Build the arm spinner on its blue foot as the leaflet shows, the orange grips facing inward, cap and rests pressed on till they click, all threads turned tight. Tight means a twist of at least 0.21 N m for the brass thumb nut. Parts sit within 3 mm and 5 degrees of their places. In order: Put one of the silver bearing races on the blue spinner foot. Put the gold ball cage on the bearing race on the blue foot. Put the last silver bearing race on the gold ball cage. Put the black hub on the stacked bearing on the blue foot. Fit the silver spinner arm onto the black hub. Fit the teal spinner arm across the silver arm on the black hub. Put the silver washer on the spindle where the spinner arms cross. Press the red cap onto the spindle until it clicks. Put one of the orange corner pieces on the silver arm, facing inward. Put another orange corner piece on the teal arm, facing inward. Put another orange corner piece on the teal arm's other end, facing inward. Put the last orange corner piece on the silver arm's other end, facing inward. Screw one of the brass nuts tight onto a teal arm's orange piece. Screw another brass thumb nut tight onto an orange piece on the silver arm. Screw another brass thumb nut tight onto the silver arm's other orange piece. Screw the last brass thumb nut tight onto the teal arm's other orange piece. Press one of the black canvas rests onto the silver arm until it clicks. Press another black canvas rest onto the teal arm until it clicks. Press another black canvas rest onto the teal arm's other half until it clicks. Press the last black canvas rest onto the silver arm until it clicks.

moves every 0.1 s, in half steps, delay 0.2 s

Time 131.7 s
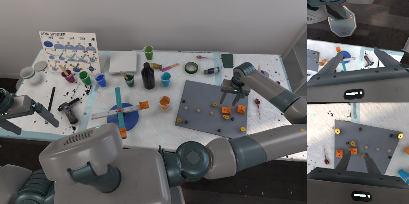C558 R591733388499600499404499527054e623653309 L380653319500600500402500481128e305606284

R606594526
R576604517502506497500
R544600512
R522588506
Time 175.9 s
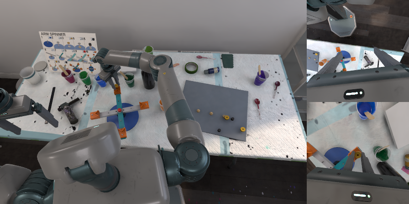C558 R420742427500600500566500575026e496661391 L380653319500600500402500481128e305605284

R502498497500650500500e494504499
R504498498500652500500
R504498498500654500500e494498499
R504498498500654500500
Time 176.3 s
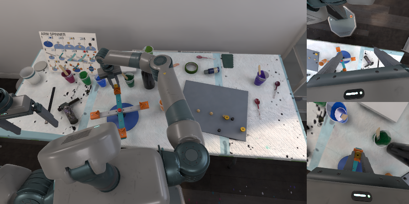C558 R420742427500600500599500511025e496661391 L380653319500600500402500481128e306606284

R502498497500654500500
R501498498500654500500e492504498
R501498498500654500500
R501498498500648500500e492502498
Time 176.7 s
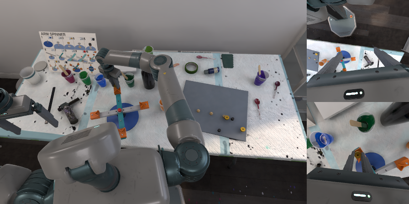C558 R420742427500600500582500443025e496661391 L380653319500600500402500481128e306605284

R502498497500622500500
R504496498500594500500
R504498498500570500500
R504498498500558500500
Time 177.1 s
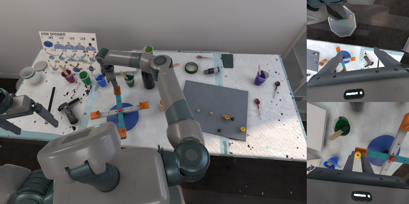C558 R420742427500600500511500401025e496661391 L380653319500600500402500481128e305605284

R502498497500552500500e494500499
R502498497500556500500
R502498497500580500500
R501498498500604500500e494500499
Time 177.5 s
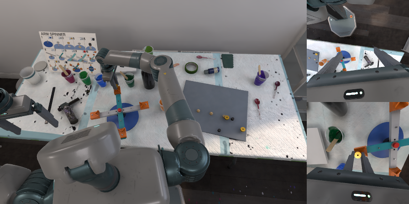C558 R420742427500600500479500402025e497661391 L380653319500600500402500481128e305605284

R501498498500604500500
R503498499500588500500
R504496498500568500500
R504496498500556500500
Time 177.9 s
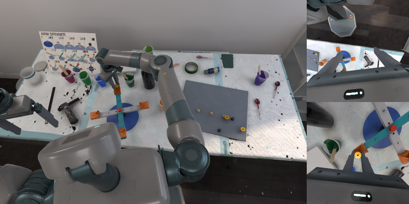C558 R420742427500600500435500424025e496661391 L380653319500600500402500481128e306606284

R504498498500552500500
R503498499500556500500
R501498498500582500500e492498498
R501498498500610500500
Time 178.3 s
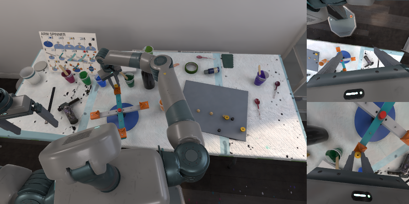C558 R420742427500600500414500448025e497661391 L380653319500600500402500481128e306606284

R502496497500634500500
R504498498500646500500e494500499
R504498498500652500500
R504498498500648500500
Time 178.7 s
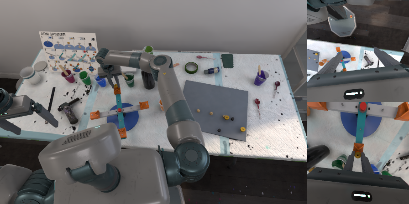C558 R420742427500600500400500503025e496661391 L380653319500600500402500481128e306606284

R501498498500624500500
R501498498500594500500
R501498498500570500500e492502498
R502496497500556500500
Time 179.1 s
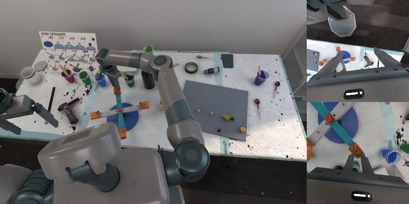C558 R420742427500600500428500570025e496661391 L380653319500600500402500481128e306606284

R504496498500552500500
R504496498500556500500
R504498498500580500500e494502499
R502498497500602500500
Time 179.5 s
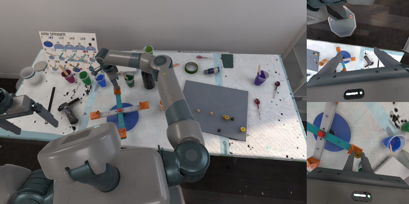C558 R420742427500600500454500589025e496661391 L380653319500600500402500481128e306605284

R502498497500590500500
R501498498500558500513
hold
hold
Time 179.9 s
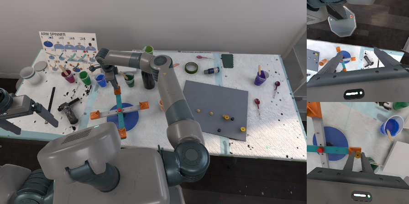C558 R420742427500600500499500600026e496661391 L380653319500600500402500481128e305605284

hold
R504498498500492500500
R504498498500454500500e496498500
R504498498500410500500
